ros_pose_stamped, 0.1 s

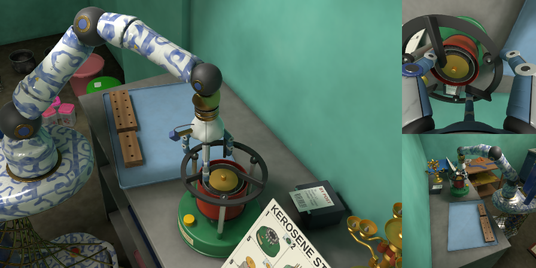R 535 -221 249, 5 -6 -100, 33 94 -4, 115, tips 0 -64 148, 59 35 147, -54 33 148. Base. Camera 284 -960 1052, 22 70 -68, 96 -26 4
pose: {position: {x: 0.5347, y: -0.2213, z: 0.2495}, orientation: {x: 0.169, y: 0.985, z: -0.026, w: 0.028}}
gripper: {position: 0.1147}
thumb: {thumb_x: 0.0000, thumb_y: -0.0644, thumb_z: 0.1478}
index: {index_x: 0.0595, index_y: 0.0346, index_z: 0.1471}
middle: {middle_x: -0.0538, middle_y: 0.0326, middle_z: 0.1481}
base: {forward: 0.0000, left: 0.0000, turn_left: 0.000}

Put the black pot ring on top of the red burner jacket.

pose: {position: {x: 0.5343, y: -0.2216, z: 0.2427}, orientation: {x: 0.169, y: 0.985, z: -0.027, w: 0.030}}
gripper: {position: 0.0995}
thumb: {thumb_x: 0.0020, thumb_y: -0.0549, thumb_z: 0.1488}
index: {index_x: 0.0361, index_y: 0.0219, index_z: 0.1486}
middle: {middle_x: -0.0373, middle_y: 0.0285, middle_z: 0.1486}
